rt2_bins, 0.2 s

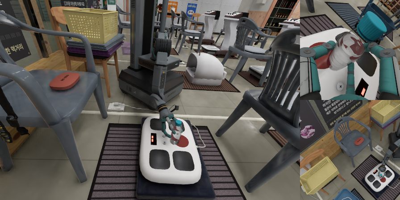R 587 -496 214, 86 -36 -37, -38 -92 0, 61, tips 0 -44 146, 30 19 146, -30 20 145. Camera 793 -1026 799, -50 65 -57, 75 65 9

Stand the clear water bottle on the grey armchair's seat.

0 128 129 133 128 128 128 172 128 128 128 129 126 129 127 127 128
